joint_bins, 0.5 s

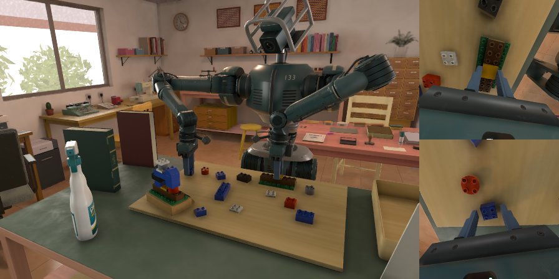R joints 103 62 -124 121 -97 67 -43, 371 -270 37, 0 0 -100, 98 21 0, 50. L joints 108 23 -124 126 -91 59 9, 311 77 53, 0 0 -100, -100 0 0, 31. Torso joints 489. Base. Camera 1236 281 474, -85 -44 -29, -46 89 -3

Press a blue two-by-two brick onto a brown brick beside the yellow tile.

127 128 127 128 126 127 129 22 128 128 129 128 129 129 126 64 128 128 128 128
